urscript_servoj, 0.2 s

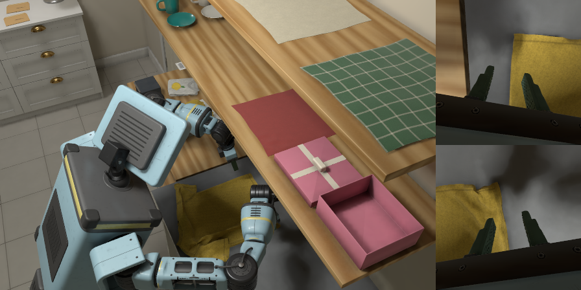R joints 121 34 -91 90 80 -81 52, 609 -171 98, 23 1 -97, 8 -100 0, 45. L joints 128 32 -101 87 87 -73 45, 620 165 99, 23 -5 -97, -18 -98 0, 47. Torso joints 368. Base. Camera 76 -947 1449, 28 65 -71, 91 -41 -2
servoj([2.1076, 0.5880, -1.5883, 1.5653, 1.4000, -1.4223, 0.9159]) # right
rq_move(152) # right
servoj([2.2261, 0.5579, -1.7634, 1.5142, 1.5230, -1.2823, 0.7918]) # left
rq_move(146) # left
set_torso([0.368])
set_base([0.000, 0.000, 0.0000])

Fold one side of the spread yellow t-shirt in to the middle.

servoj([2.0938, 0.5406, -1.6014, 1.5113, 1.3604, -1.3846, 0.9809]) # right
servoj([2.1974, 0.4702, -1.7655, 1.3872, 1.4993, -1.2798, 0.9041]) # left
rq_move(150) # left
set_base([0.000, 0.000, -0.0001])
